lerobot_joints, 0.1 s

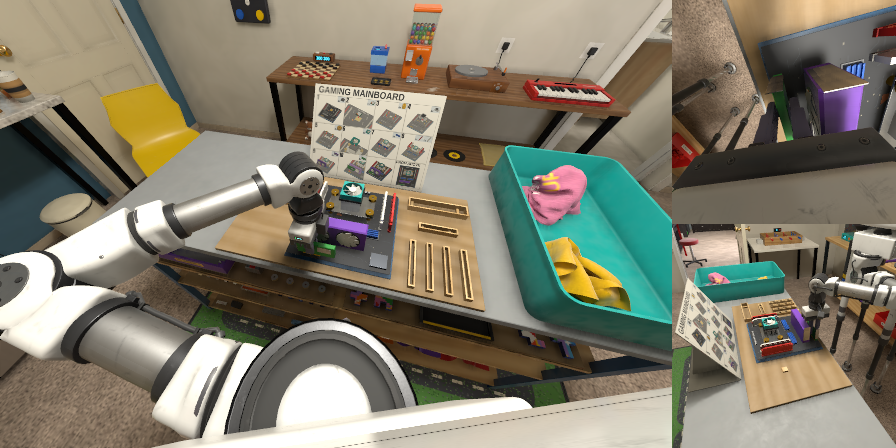R joints -72 97 83 136 81 90 46, 571 17 890, 0 0 -100, 94 -35 0, 18. Torso joints 582. Base. Camera 246 -9 1368, 63 -7 -77, -11 -99 0
{"j1.pos": -71.7, "j2.pos": 96.6, "j3.pos": 83.1, "j4.pos": 136.0, "j5.pos": 80.5, "j6.pos": 90.0, "j7.pos": 45.7, "grip.pos": 16, "t1.pos": 581.7, "forward.pos": 0.0, "left.pos": 0.0, "turn_left.pos": 0.0}

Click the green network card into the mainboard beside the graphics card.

{"j1.pos": -71.7, "j2.pos": 96.6, "j3.pos": 83.1, "j4.pos": 136.0, "j5.pos": 80.5, "j6.pos": 90.0, "j7.pos": 45.7, "grip.pos": 24, "t1.pos": 581.7, "forward.pos": 0.1, "left.pos": 0.0, "turn_left.pos": 0.0}
